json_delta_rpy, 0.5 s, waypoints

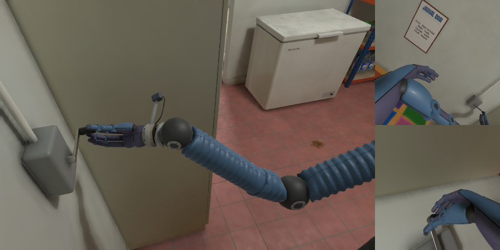R 1040 -501 1218, 95 -7 31, 22 -58 -78, 39, tips 15 14 144, 23 68 142, 6 69 143, -10 68 137. L 606 172 1437, 54 -82 -19, -83 -55 3, 116, tips 15 27 139, 23 -111 142, 6 -111 142, -11 -111 137. Camera 905 23 1662, -18 -71 -68, -96 27 -2

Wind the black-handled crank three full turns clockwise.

{"right": {"position": {"x": 2.0, "y": 0.9, "z": 1.0}, "rotation": {"roll": 22.8, "pitch": -6.1, "yaw": -1.8}, "thumb": {"thumb_x": 0.3, "thumb_y": -0.4, "thumb_z": -0.2}, "index": {"index_x": 0.0, "index_y": 0.6, "index_z": 0.3}, "middle": {"middle_x": 0.0, "middle_y": -0.1, "middle_z": 0.0}}, "left": {"position": {"x": -0.4, "y": 0.9, "z": -0.2}, "rotation": {"roll": 0.0, "pitch": -0.1, "yaw": 0.0}}}
